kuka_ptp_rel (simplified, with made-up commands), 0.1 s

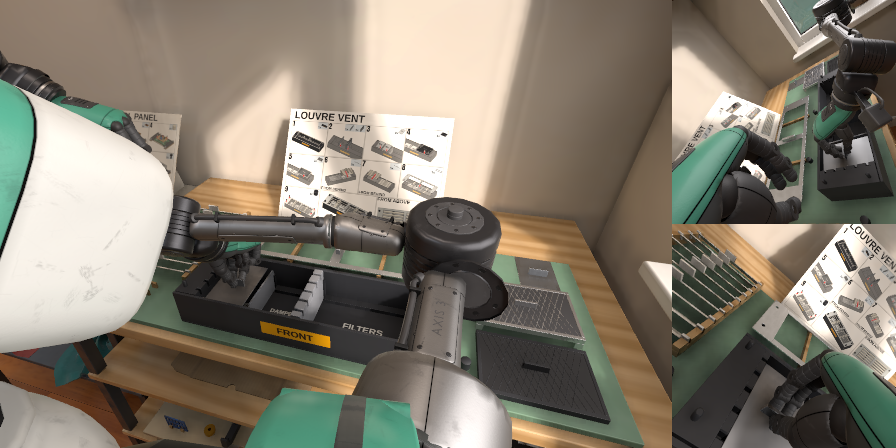R joints 106 20 -91 112 52 -95 97, 491 40 80, 8 0 -100, 99 -12 8, 0, tips 15 40 125, 23 54 125, 6 54 125, -10 43 56, -22 42 51. L joints 111 62 -70 91 127 -80 -39, 513 202 266, 5 -20 -98, -26 94 -20, 14, tips 15 -32 124, 24 -61 126, 7 -61 125, -10 -40 66, -21 -39 59. Torso joints 178. Base. Camera 24 -216 499, 84 12 -52, 14 -99 -1

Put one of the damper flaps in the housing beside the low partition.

R: PTP_REL {A1 -0.71, A2 -0.02, A3 -0.65, A4 0.16, A5 -0.91, A6 0.32, A7 0.51}
L: GRIP(13.9)
